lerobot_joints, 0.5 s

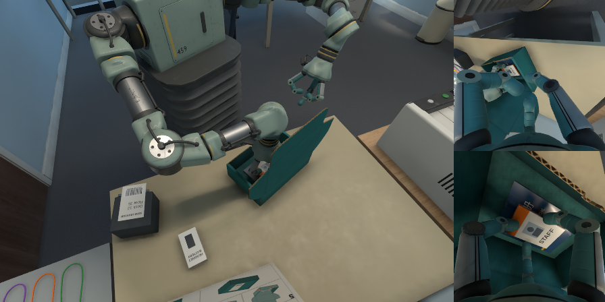R joints 69 16 -86 94 -145 109 133, 470 -20 38, 0 0 -100, 0 100 0, 50, tips 0 -27 137, 34 13 140, -34 13 140. L joints 67 64 -72 119 122 -81 -12, 411 213 147, 0 -50 -87, -9 86 -50, 9, tips 0 0 147, 16 -9 108, -17 -9 108. Torso joints 371. Base. Camera 725 -347 704, -48 33 -81, 65 76 -7
{"right_j1.pos": 69.3, "right_j2.pos": 15.6, "right_j3.pos": -86.2, "right_j4.pos": 93.6, "right_j5.pos": -145.1, "right_j6.pos": 108.7, "right_j7.pos": 132.6, "right_grip.pos": 35, "right_thumb_x.pos": 0.0, "right_thumb_y.pos": -26.6, "right_thumb_z.pos": 136.7, "right_index_x.pos": 33.9, "right_index_y.pos": 12.9, "right_index_z.pos": 139.8, "right_middle_x.pos": -33.9, "right_middle_y.pos": 13.1, "right_middle_z.pos": 139.8, "left_j1.pos": 66.9, "left_j2.pos": 64.2, "left_j3.pos": -72.3, "left_j4.pos": 118.7, "left_j5.pos": 121.5, "left_j6.pos": -80.6, "left_j7.pos": -12.4, "left_grip.pos": 6, "left_thumb_x.pos": 0.0, "left_thumb_y.pos": 0.0, "left_thumb_z.pos": 147.0, "left_index_x.pos": 16.1, "left_index_y.pos": -9.0, "left_index_z.pos": 107.9, "left_middle_x.pos": -16.6, "left_middle_y.pos": -9.5, "left_middle_z.pos": 108.0, "t1.pos": 370.8, "forward.pos": 0.0, "left.pos": 0.0, "turn_left.pos": 0.0}

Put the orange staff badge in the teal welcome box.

{"right_j1.pos": 68.4, "right_j2.pos": 15.4, "right_j3.pos": -86.4, "right_j4.pos": 92.8, "right_j5.pos": -145.5, "right_j6.pos": 107.9, "right_j7.pos": 132.4, "right_grip.pos": 25, "right_thumb_x.pos": 0.0, "right_thumb_y.pos": -26.7, "right_thumb_z.pos": 136.8, "right_index_x.pos": 18.0, "right_index_y.pos": 10.5, "right_index_z.pos": 135.1, "right_middle_x.pos": -18.2, "right_middle_y.pos": 10.5, "right_middle_z.pos": 135.1, "left_j1.pos": 66.9, "left_j2.pos": 64.2, "left_j3.pos": -72.3, "left_j4.pos": 118.6, "left_j5.pos": 121.5, "left_j6.pos": -80.6, "left_j7.pos": -12.5, "left_grip.pos": 7, "left_thumb_x.pos": 0.0, "left_thumb_y.pos": 0.5, "left_thumb_z.pos": 146.8, "left_index_x.pos": 16.2, "left_index_y.pos": -9.1, "left_index_z.pos": 107.8, "left_middle_x.pos": -16.6, "left_middle_y.pos": -9.6, "left_middle_z.pos": 108.4, "t1.pos": 370.8, "forward.pos": 0.0, "left.pos": 0.2, "turn_left.pos": 0.0}
